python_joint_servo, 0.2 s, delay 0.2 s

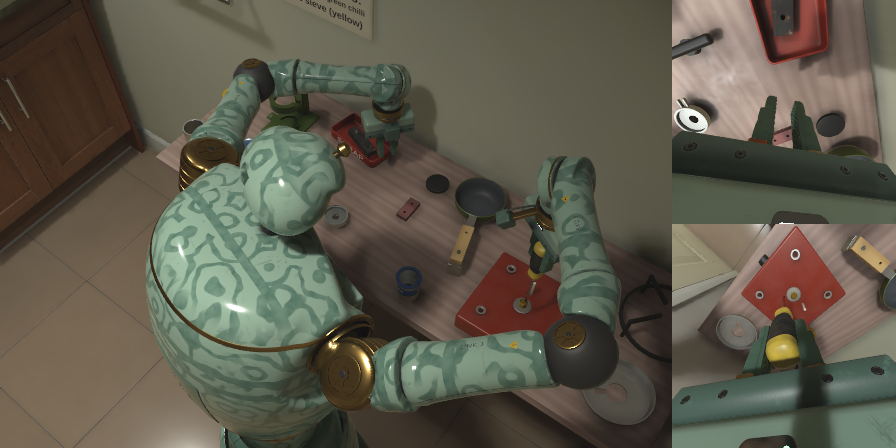R joints 137 42 -118 103 -94 102 -145, 467 -218 274, 1 0 -100, 24 97 0, 28. L joints 80 50 -74 98 118 -116 -26, 500 273 95, 0 0 -100, 93 -36 0, 19. Torso joints 327. Base. Camera -176 -598 1308, 31 51 -81, 83 -56 -4
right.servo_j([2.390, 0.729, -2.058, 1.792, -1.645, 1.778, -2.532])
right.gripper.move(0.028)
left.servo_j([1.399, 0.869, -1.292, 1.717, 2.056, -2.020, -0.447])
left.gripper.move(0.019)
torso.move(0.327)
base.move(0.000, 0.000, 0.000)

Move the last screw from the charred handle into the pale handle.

right.servo_j([2.391, 0.728, -2.058, 1.792, -1.645, 1.779, -2.532])
right.gripper.move(0.000)
left.servo_j([1.355, 1.005, -1.215, 1.565, 2.055, -2.012, -0.744])
